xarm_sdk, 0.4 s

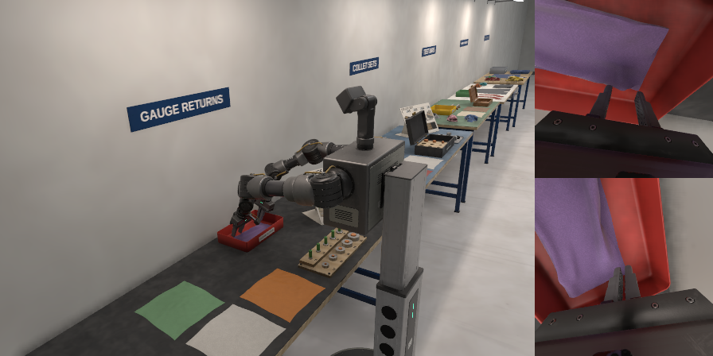R 708 -132 48, 30 9 -95, 95 -3 30, 6. L 702 62 47, 41 -1 -91, 2 100 0, 41. Base. Camera -546 1344 985, 59 -73 -34, -79 -61 -5
right.set_servo_cartesian([708.4, -132.0, 48.0, 162.3, -5.6, 90.2])
right.set_gripper_position(48)
left.set_servo_cartesian([702.2, 61.8, 46.5, -180.0, 24.1, 178.8])
left.set_gripper_position(314)
base.move(0.0, 0.0, 0.0)

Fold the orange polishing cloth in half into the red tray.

right.set_servo_cartesian([679.0, -130.7, 98.0, 163.8, -2.4, 90.1])
right.set_gripper_position(270)
left.set_servo_cartesian([678.8, 57.5, 98.1, -180.0, 24.1, 178.7])
left.set_gripper_position(326)
